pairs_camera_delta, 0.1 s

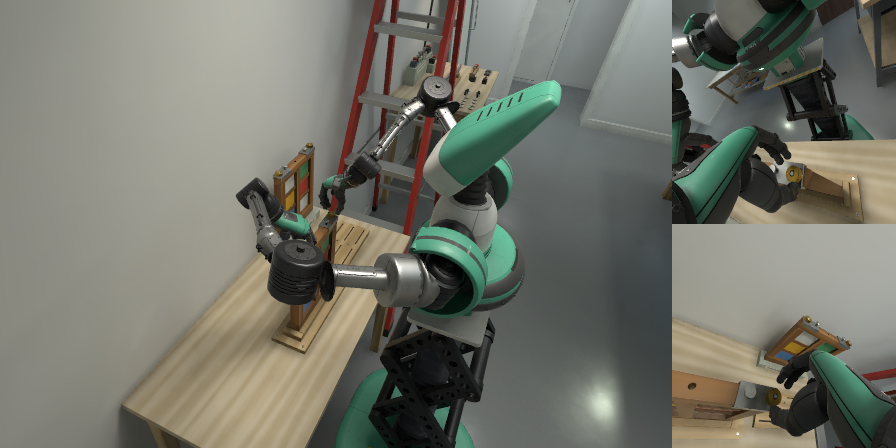R -11 -50 1350, -6 78 62, -72 -46 52, 32, tips 15 24 124, 24 70 125, 7 70 125, -10 41 66, -21 39 60. L -108 79 1180, -5 78 62, -98 7 -18, 32, tips 15 -23 124, 24 -71 125, 6 -71 126, -10 -41 66, -21 -39 59. Base. Camera 1158, 5 -78 -62

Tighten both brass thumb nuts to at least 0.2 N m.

R: position x=+0 y=-1 z=+1 rotation rx=+1.4 ry=-20.1 rz=-15.9 grip=-1 thumb thumb_x=+0 thumb_y=+0 thumb_z=+0 index index_x=+0 index_y=+0 index_z=+0 middle middle_x=+0 middle_y=+0 middle_z=+0 ring ring_x=+0 ring_y=+0 ring_z=+0 little little_x=+0 little_y=+0 little_z=+0 | L: position x=+1 y=+0 z=+0 rotation rx=+1.8 ry=-20.3 rz=-16.2 grip=-1 thumb thumb_x=+0 thumb_y=+0 thumb_z=+0 index index_x=+0 index_y=+0 index_z=+0 middle middle_x=+0 middle_y=+0 middle_z=+0 ring ring_x=+0 ring_y=+0 ring_z=+0 little little_x=-1 little_y=+0 little_z=+0 | base forward=+0 left=+0 turn_left=+0.0
